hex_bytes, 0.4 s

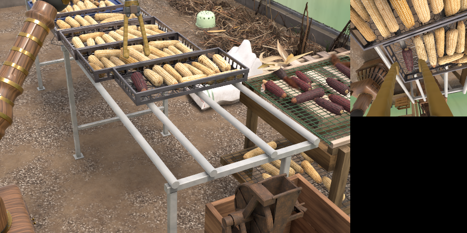R -181 932 2161, 9 94 -33, 96 0 26, 75. Camera 1923, 0 51 86, 100 0 0

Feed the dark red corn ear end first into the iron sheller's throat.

67A7F39DF7E07F97A67F4
